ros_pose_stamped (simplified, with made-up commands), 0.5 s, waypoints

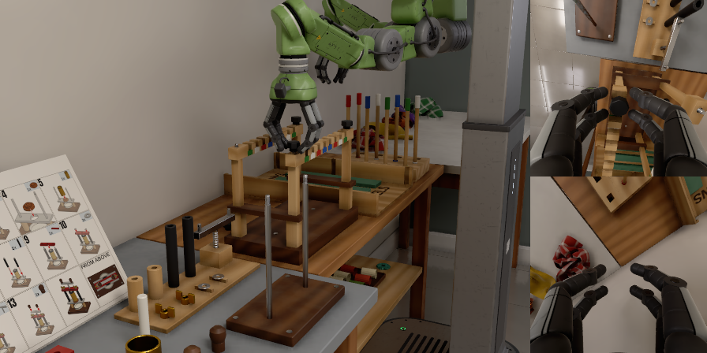R 504 -347 1037, 1 3 -100, 56 83 3, 33, tips 18 -25 146, 18 25 147, -18 24 146, -18 -25 147. L 178 593 1018, 0 0 -100, 99 12 0, 29, tips 19 22 146, 18 -23 146, -18 -23 147, -18 23 147. Base. Camera -407 1739 1301, 48 -84 -26, -87 -49 -2
right_pose: {position: {x: 0.5039, y: -0.3470, z: 1.0374}, orientation: {x: 0.294, y: 0.956, z: 0.018, w: 0.002}}
right_gripper: {position: 0.0333}
right_thumb: {thumb_x: 0.0181, thumb_y: -0.0246, thumb_z: 0.1465}
right_index: {index_x: 0.0184, index_y: 0.0247, index_z: 0.1468}
right_middle: {middle_x: -0.0184, middle_y: 0.0242, middle_z: 0.1465}
right_ring: {ring_x: -0.0184, ring_y: -0.0246, ring_z: 0.1469}
left_pose: {position: {x: 0.1784, y: 0.5928, z: 1.0183}, orientation: {x: 0.664, y: 0.747, z: 0.001, w: 0.001}}
left_gripper: {position: 0.0292}
left_thumb: {thumb_x: 0.0186, thumb_y: 0.0224, thumb_z: 0.1464}
left_index: {index_x: 0.0184, index_y: -0.0228, index_z: 0.1465}
left_middle: {middle_x: -0.0184, middle_y: -0.0227, middle_z: 0.1466}
left_ring: {ring_x: -0.0184, ring_y: 0.0231, ring_z: 0.1467}
base: {forward: 0.0000, left: 0.0000, turn_left: 0.000}

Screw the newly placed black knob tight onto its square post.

right_pose: {position: {x: 0.5039, y: -0.3471, z: 1.0374}, orientation: {x: 0.294, y: 0.956, z: 0.018, w: 0.002}}
right_gripper: {position: 0.0329}
right_thumb: {thumb_x: 0.0181, thumb_y: -0.0252, thumb_z: 0.1465}
right_index: {index_x: 0.0184, index_y: 0.0249, index_z: 0.1466}
right_middle: {middle_x: -0.0184, middle_y: 0.0234, middle_z: 0.1470}
right_ring: {ring_x: -0.0184, ring_y: -0.0241, ring_z: 0.1466}
left_pose: {position: {x: 0.1780, y: 0.5917, z: 1.0218}, orientation: {x: 0.400, y: 0.917, z: 0.001, w: 0.000}}
left_gripper: {position: 0.0248}
left_thumb: {thumb_x: 0.0186, thumb_y: 0.0204, thumb_z: 0.1464}
left_index: {index_x: 0.0184, index_y: -0.0206, index_z: 0.1464}
left_middle: {middle_x: -0.0184, middle_y: -0.0206, middle_z: 0.1465}
left_ring: {ring_x: -0.0184, ring_y: 0.0208, ring_z: 0.1467}
